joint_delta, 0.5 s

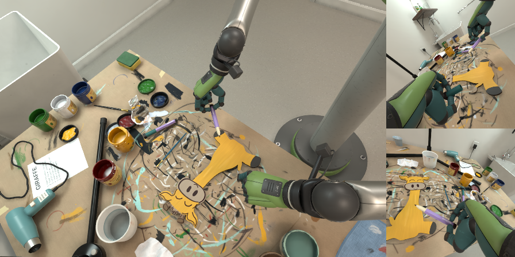R joints 64 11 -80 71 42 -59 71, 636 61 863, -10 26 -96, 99 1 -10, 1, tips 18 35 107, 19 57 107, 7 45 63, -10 43 56, -22 42 51. L joints 22 49 -23 86 76 -48 -26, 590 329 862, 14 -19 -97, -84 49 -21, 2, tips 17 -34 105, 19 -58 108, 7 -45 63, -10 -41 57, -22 -41 52. Camera 686 489 1492, 3 -52 -86, -97 19 -15

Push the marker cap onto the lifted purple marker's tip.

R500500500500500500500499t500505498i501495497m500500500r500500500l500500500 L381266619582007692809498t501491496i502511494m500500500r500497498l500500500
